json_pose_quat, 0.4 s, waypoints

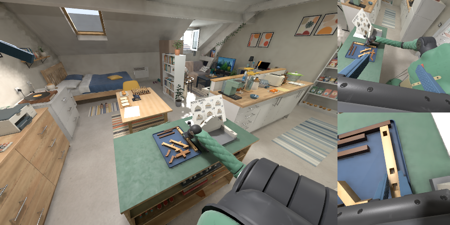R 650 -614 884, 58 -10 -81, -18 -98 0, 22. L 476 52 1588, -26 -81 -53, -96 26 9, 110. Base. Camera 134 -56 1610, 68 -50 -53, -59 -81 0
{"right": {"position": [0.650, -0.614, 0.884], "rotation": [0.027, 0.947, -0.086, 0.308], "gripper": 0.022}, "left": {"position": [0.476, 0.052, 1.588], "rotation": [0.406, 0.549, -0.681, 0.264], "gripper": 0.110}, "base": [0.000, 0.000, 0.000]}

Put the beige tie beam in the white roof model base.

{"right": {"position": [0.646, -0.616, 0.917], "rotation": [0.024, 0.948, -0.076, 0.308], "gripper": 0.000}, "left": {"position": [0.481, 0.012, 1.566], "rotation": [0.404, 0.551, -0.680, 0.265], "gripper": 0.074}}
